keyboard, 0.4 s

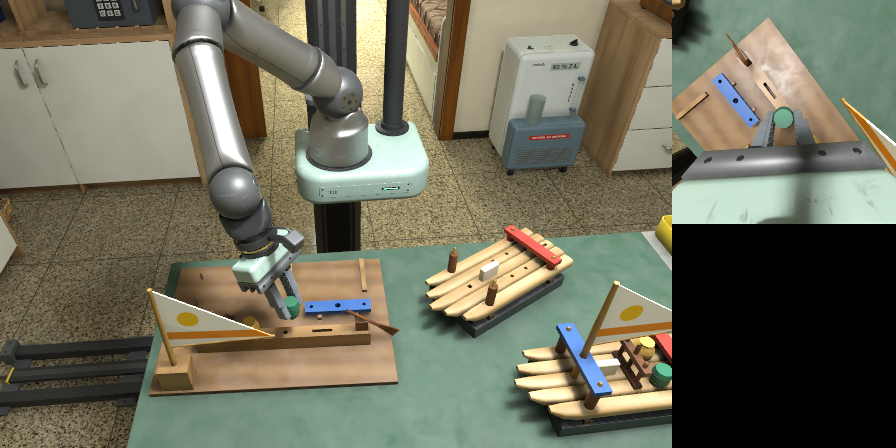R -98 674 593, 30 94 -18, -51 0 -86, 26. Camera 780, -2 64 77, 100 3 0

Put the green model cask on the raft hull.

> d78 r38 w22 q5 x11
